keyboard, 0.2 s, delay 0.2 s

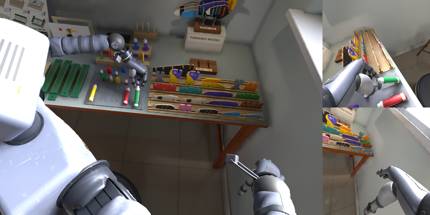R 325 655 184, 0 100 0, 69 0 72, 96, tips 15 -12 123, 21 106 124, 4 106 125, -13 107 122, -28 104 102. L -59 784 644, -6 95 -30, -100 -6 2, 3, tips 15 -33 125, 16 -59 126, 7 -44 73, -10 -40 65, -21 -39 58. Base. Camera 1649, 5 83 55, 100 -6 0

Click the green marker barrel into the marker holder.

L> a1 r4 s7 k2 x3
